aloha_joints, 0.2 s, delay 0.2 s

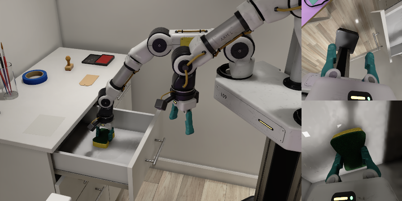R joints 35 82 4 62 -12 29 -69, 490 -452 711, 9 -9 -99, 70 -71 12, 38. L joints -29 18 0 109 0 52 28, 402 -7 1020, 0 0 -100, 0 -100 0, 72. Torso joints 683. Camera 854 657 1574, -40 -76 -51, -88 47 -1
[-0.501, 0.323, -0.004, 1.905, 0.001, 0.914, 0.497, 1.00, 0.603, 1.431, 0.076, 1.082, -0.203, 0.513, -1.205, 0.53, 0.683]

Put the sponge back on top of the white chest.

[-0.501, 0.323, -0.004, 1.903, 0.001, 0.915, 0.497, 1.00, 0.574, 1.338, 0.050, 1.311, -0.207, 0.378, -1.157, 0.50, 0.683]
